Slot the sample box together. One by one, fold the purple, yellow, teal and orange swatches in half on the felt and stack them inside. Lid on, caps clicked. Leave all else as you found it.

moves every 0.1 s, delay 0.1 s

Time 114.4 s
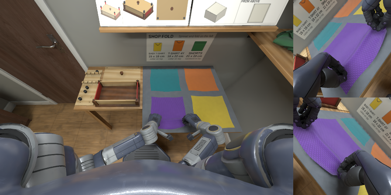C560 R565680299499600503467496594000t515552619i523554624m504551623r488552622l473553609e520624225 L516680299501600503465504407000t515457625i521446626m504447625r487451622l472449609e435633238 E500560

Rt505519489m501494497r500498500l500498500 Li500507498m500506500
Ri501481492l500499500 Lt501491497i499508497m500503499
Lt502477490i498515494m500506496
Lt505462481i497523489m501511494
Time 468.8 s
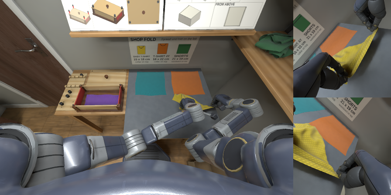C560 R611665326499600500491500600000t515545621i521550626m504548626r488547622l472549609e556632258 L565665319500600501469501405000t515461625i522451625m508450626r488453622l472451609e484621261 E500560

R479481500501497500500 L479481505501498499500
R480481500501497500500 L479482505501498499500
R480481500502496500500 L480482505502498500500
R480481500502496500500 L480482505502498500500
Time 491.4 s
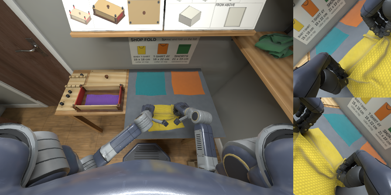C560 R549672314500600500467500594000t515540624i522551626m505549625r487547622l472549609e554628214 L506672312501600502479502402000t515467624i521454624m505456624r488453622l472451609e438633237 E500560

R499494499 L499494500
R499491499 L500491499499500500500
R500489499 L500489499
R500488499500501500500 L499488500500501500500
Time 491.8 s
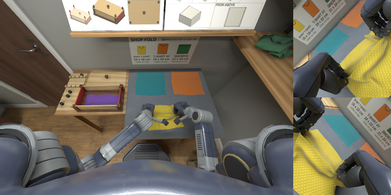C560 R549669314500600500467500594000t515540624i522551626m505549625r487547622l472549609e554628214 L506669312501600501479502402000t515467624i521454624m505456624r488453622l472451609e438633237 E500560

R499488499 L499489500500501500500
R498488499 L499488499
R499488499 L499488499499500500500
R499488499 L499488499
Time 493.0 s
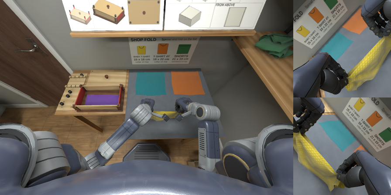C560 R548654313500600500469500595000t515540624i522551626m505549625r487547622l472549609e554629217 L504654312501600500476500403000t515467624i521454624m505456624r488453622l472451609e442634240 E500560

R498489498500501500500 L498489499
R498489498 L498488499
R498488497 L498488499
R498488497500501500500 L498488499500501500500
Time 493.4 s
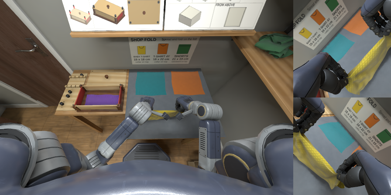C560 R547650313500600500470500595000t515540624i522551626m505549625r487547622l472549609e554630219 L504649312500600500475500403000t515467624i521454624m505456624r488453622l472451609e444634241 E500560

R498489498 L498489498
R499491498 L498491498
R499493499 L499493499
R499496499
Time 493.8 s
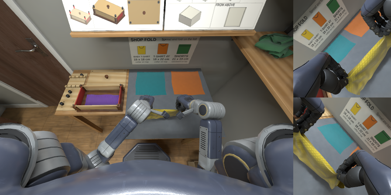C560 R547645312500600500471500596000t515540624i522551626m505549625r487547622l472549609e554630221 L503645312500600500474500403000t515467624i521454624m505456624r488453622l472451609e445634243 E500560

hold
hold
hold
hold
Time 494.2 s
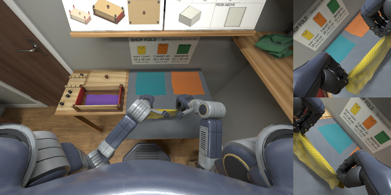C560 R547645312500600500471500596000t515540624i522551626m505549625r487547622l472549609e553631221 L503645312500600500474500403000t515467624i521454624m505456624r488453622l472451609e446634243 E500560

hold
hold
hold
hold
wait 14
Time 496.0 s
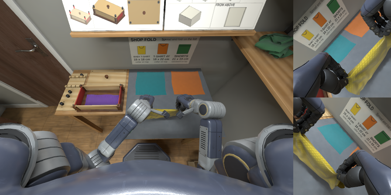C560 R547645312500600500471500596000t515540624i522551626m505549625r487547622l472549609e553631221 L503645312500600500474500403000t515467624i521454624m505456624r488453622l472451609e446634243 E500560

hold
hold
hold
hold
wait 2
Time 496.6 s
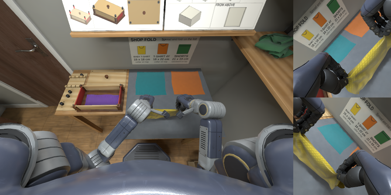C560 R547645312500600500471500596000t515540624i522551626m505549625r487547622l472549609e553631221 L503645312500600500474500403000t515467624i521454624m505456624r488453622l472451609e446634243 E500560

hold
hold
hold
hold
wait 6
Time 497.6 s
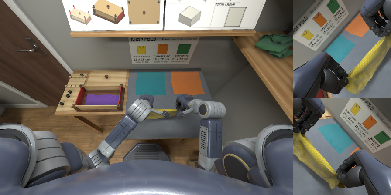C560 R547645312500600500471500596000t515540624i522551626m505549625r487547622l472549609e553631221 L503645312500600500474500403000t515467624i521454624m505456624r488453622l472451609e446634243 E500560

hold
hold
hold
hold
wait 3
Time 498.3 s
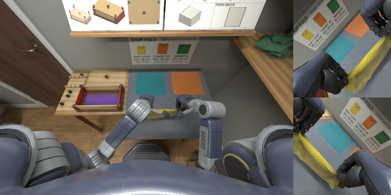C560 R547645312500600500471500596000t515540624i522551626m505549625r487547622l472549609e553631221 L503645312500600500474500403000t515467624i521454624m505456624r488453622l472451609e446634243 E500560

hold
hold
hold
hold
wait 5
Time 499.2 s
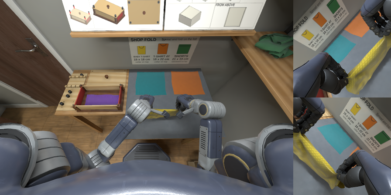C560 R547645312500600500471500596000t515540624i522551626m505549625r487547622l472549609e553631221 L503645312500600500474500403000t515467624i521454624m505456624r488453622l472451609e446634243 E500560

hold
R500502499 L499502499
R500506500 L499505500
R500510501 L499509501
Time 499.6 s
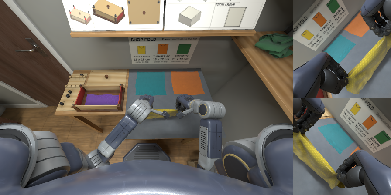C560 R547645313500600500471500596000t515540624i522551626m505549625r487547622l472549609e553630221 L503645312500600500474500403000t515467624i521454624m505456624r488453622l472451609e445634243 E500560

R500512501 L500512501
R499512501 L500513502
R499512502 L499513503
R500512504 L499512504
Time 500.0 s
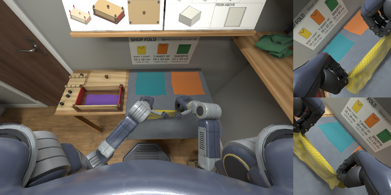C560 R547651314500600499471501596000t515540624i522551626m505549625r487547622l472549609e554630219 L503651313500600499474499403000t515467624i521454624m505456624r488453622l472451609e444634241 E500560

R500511505 L499511505
R499510507 L500510506
R499509508 L500510507
R500509508 L500509508
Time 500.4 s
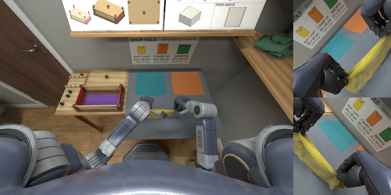C560 R547656317500600499471501596000t515540624i522551626m505549625r487547622l472549609e554630220 L503656316500600499474499403000t515467624i521454624m505456624r488453622l472451609e443634241 E500560

R500508509 L500508509
R500508510 L500508510
R500508510 L499508510
R500508509 L499508510
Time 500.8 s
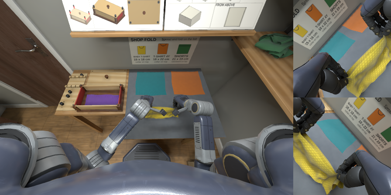C560 R547660321500600499471501596000t515540624i522551626m505549625r487547622l472549609e553631223 L503660321500600499474499403000t515467624i521454624m505456624r488453622l472451609e445634242 E500560

R500508509 L500508509
R500509509 L500508509
R500508510 L500509510
R500508510 L500509510
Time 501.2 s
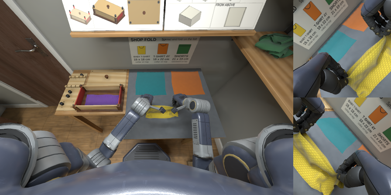C560 R547664326500600500471500596000t515540624i522551626m505549625r487547622l472549609e553632227 L503664325500600499474499403000t515467624i521454624m505456624r488453622l472451609e446634243 E500560

R500508510 L499508509
R499508509 L499508509
R499509509 L500509509
R500509509 L500509510
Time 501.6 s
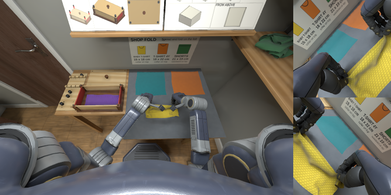C560 R547668330500600499471501596000t515540624i522551626m505549625r487547622l472549609e552633231 L503668330500600499474499403000t515467624i521454624m505456624r488453622l472451609e448634245 E500560

R500508509 L499509509
R500508510 L500508509
R500509510 L500508509
R500509509 L500508510
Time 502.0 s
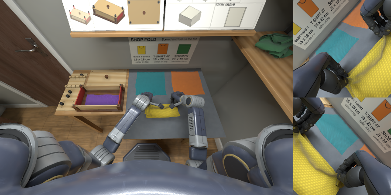C560 R547672335500600499471501596000t515540624i522551626m505549625r487547622l472549609e552633234 L503672334500600500474499403000t515467624i521454624m505456624r488453622l472451609e450634247 E500560

R500508509 L499509510e508500503
R500508510 L499508510
R500508510 L500508508
R500506507 L499506508
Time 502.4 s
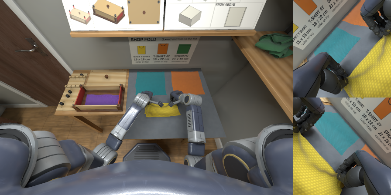C560 R547676339500600500471500596000t515540624i522551626m505549625r487547622l472549609e551634238 L503676339500600499474499403000t515467624i521454624m505456624r488453622l472451609e453634249 E500560

R500504505 L500504505
L500502502
hold
hold
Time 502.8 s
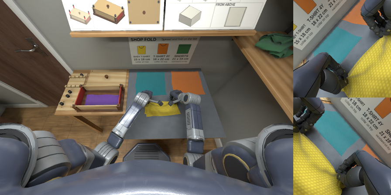C560 R547677341500600500471500596000t515540624i522551626m505549625r487547622l472549609e551634241 L503678341500600500474500403000t515467624i521454624m505456624r488453622l472451609e454633250 E500560

R499500499
hold
R499498497 L500498497
R500494495 L500495495
R500491491 L499491491
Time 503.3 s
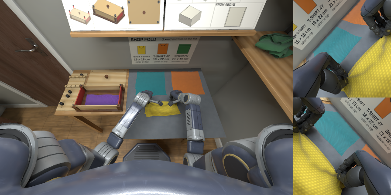C560 R547677341500600500471500596000t515540624i522551626m505549625r487547622l472549609e551634240 L503677340500600500474500403000t515467624i521454624m505456624r488453622l472451609e454633250 E500560

R500487488 L499487488
R499485486 L500485487
R499484487 L500484487
R499484488 L499484487
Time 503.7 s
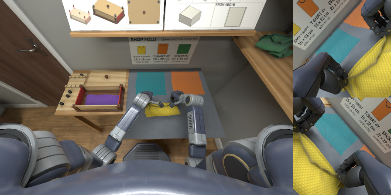C560 R547671336500600500471500596000t515540624i522551626m505549625r487547622l472549609e551634237 L503672336500600500474500403000t515467624i521454624m505456624r488453622l472451609e452634248 E500560

R500483489 L499483488
R500482489 L499483490
R499482490 L500482491
R499482492 L499482492
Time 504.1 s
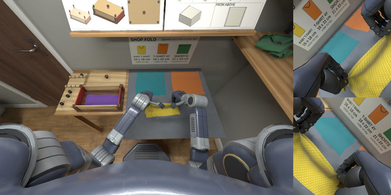C560 R547664331500600500471500596000t515540624i522551626m505549625r487547622l472549609e552633233 L503664331500600500475500403000t515467624i521454624m505456624r488453622l472451609e450634246 E500560

R498482494 L498482493
R497481495 L497481495
R496481496 L496480497
R495481498 L495481498
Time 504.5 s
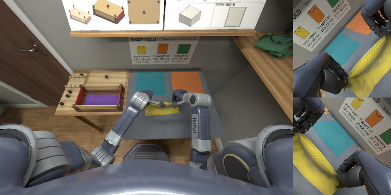C560 R546656329500600500471500596000t515540624i522551626m505549625r487547622l472549609e552633233 L502656329500600500474500403000t515467624i521453624m505456624r488453622l472451609e450634246 E500560

R494481499 L494481499
R493481500 L493482500
R492482501 L492483501
R490484501 L490484501
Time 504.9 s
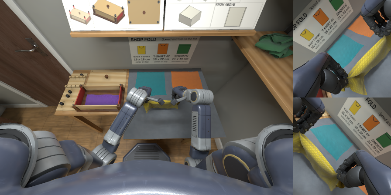C560 R543648329500600500471500596000t515540624i522551626m505549625r487547622l472549609e551634237 L500648329500600500474500403000t515467624i521453624m505456624r488453622l472451609e452634248 E500560

R489486502 L488486502500501500500
R487488503 L486488502
R485489503 L485489503
R483490503 L484490504
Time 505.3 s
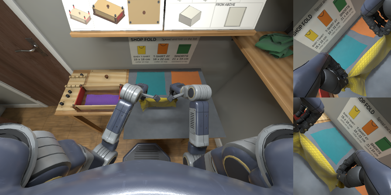C560 R538642330500600500471500596000t515540624i522551626m505549625r487547622l472549609e551634242 L494643330500600500474500404000t515467624i521453624m505456624r488453622l472451609e453633249 E500560

R482491504 L483491504
R482491504 L482491504
R483492504 L482491505
R483491504 L482492504
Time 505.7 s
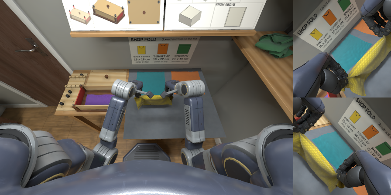C560 R531639332500600500471500596000t515540624i522551626m505549625r487547622l472549609e550634247 L487639332500600500474500404000t515467624i521453624m505456624r488453622l472451609e454633251 E500560

R482491504 L483491504
R482491504 L482491504
R483491504 L483492504
R483492504500501500500 L483492504
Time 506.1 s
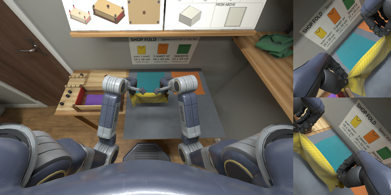C560 R523635335500600500471500596000t515540624i522551626m505549625r487547622l472549609e548633253 L479635334500600500474500404000t515467624i521453624m505456624r488453622l472451609e454633253 E500560

R483492504 L482492504
R482493503 L482492504
R482494503 L481494504
R481495503 L481495503
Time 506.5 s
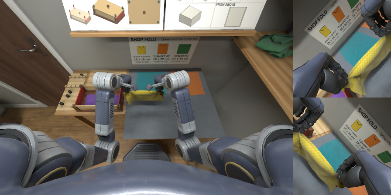C560 R515632337500600499472501596000t515540624i522551626m505549625r487547622l472549609e546632259 L472632337500600500474500404000t515467624i521453624m505456624r488453622l472451609e455632256 E500560

R481496503 L482496503
R481497502 L481497502
R481498502 L481499502
R480498502 L481499502
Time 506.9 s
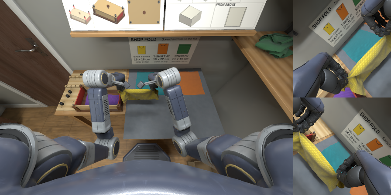C560 R507631338500600499472501596000t515540624i522551626m505549625r487547622l472549609e543631263 L463631338500600500474500404000t515467624i521453624m505456624r488453622l472451609e456632258 E500560

R481498502 L480499502
R481499502 L481498503
R480499502 L481498503
R481499502 L481499502
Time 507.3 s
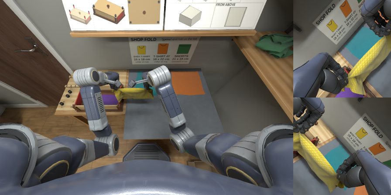C560 R498630340500600499472501596000t515540624i522551626m505549625r487547622l472549609e540629266 L455630340500600500474500404000t515467624i521453624m505456624r488453622l472451609e455631261 E500560

R481498502 L480499502
R481498502 L480498502
R481498502501500500500 L481498502500501500500
R481499502 L481499502e501497511
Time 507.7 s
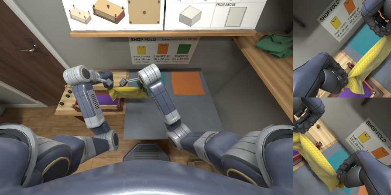C560 R490630341500600499472501596000t515540624i522551626m505549625r487547622l472549609e536627269 L446630341500600500473500404000t515467624i521453624m505456624r488453622l472451609e454631264 E500560

R481498502 L481499502
R481498502 L482498502
R481499502 L481498502
R481499501 L481499502
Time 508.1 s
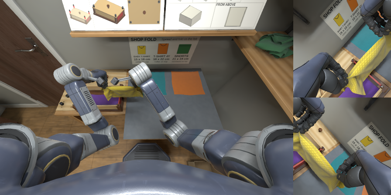C560 R481629342501600500472500596000t515540624i522551626m505549625r487547622l472549609e532625272 L438629342500600499473500404000t515467624i521453624m505456624r488453622l472451609e454629268 E500560

R481499500 L481499501
R481499500 L481499500
R482500500500501501500 L481500499
R481500499 L481500499
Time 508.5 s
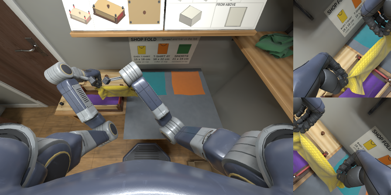C560 R472629343500600500472500596000t515540624i522551626m505549625r487547622l472549609e528623275 L429629343500600499473500404000t515467624i521453624m505456624r488453622l472451609e452628272 E500560

R481501498500500500500 L481500499
R481500498 L481501498
R482500498499500500500 L481501498499500500500
R482500498 L481500498
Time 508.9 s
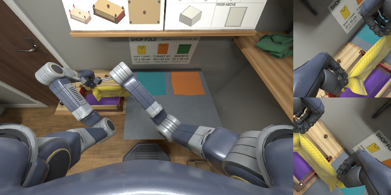C560 R464630343500600499472501596000t515540624i522551626m505549625r487547622l472549609e524620277 L420630343500600499473499404000t515467624i521453624m505456624r488453622l472451609e450627275 E500560

R481501498 L481500498499500501500
R481501498 L482500498
R482501497500500500500 L482501498
R482501497 L481501498
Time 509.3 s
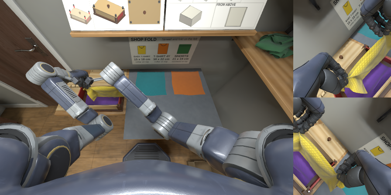C560 R455631342501600498472502596000t515540624i522551626m505549625r487547622l472549609e520617278 L412631343500600498473498404000t515467624i521453624m505456624r488453622l472451609e446625279 E500560

R481500498 L481500498
R481501498500500500500 L482500498
R482501498 L482501498499501501500
R482500498499500500500 L481501498
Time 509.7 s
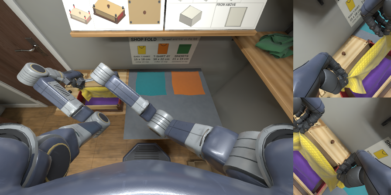C560 R446631342501600498473502596000t515540624i522551626m505549625r487547622l472549609e515613279 L403631342500600498472498404000t515467624i521453624m505456624r488453622l472451609e442623282 E500560

R482500498 L481500498e492493509
R481500497 L481500498
R481500498 L482501498
R484500498 L483500498
